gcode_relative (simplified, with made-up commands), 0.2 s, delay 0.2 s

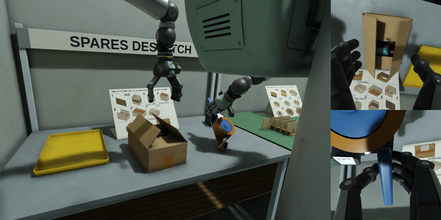R 543 -364 989, 70 -5 -72, 9 100 1, 16, tips 0 -17 144, 23 17 147, 0 16 146, -23 16 147. L 454 4 1111, 0 0 -100, -2 100 0, 95, tips 0 57 145, 23 -55 147, 0 -56 147, -23 -55 147. Base. Camera -180 344 1247, 85 -47 -25, -47 -88 3

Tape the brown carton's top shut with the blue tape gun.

T1 G91 G1 X-17.3 Y-0.3 Z26.1 A-0.7 B-5.2 C0.0 S1.3
T2 G91 G1 X0.0 Y0.0 Z0.0 A0.0 B0.0 C0.0 S95.5
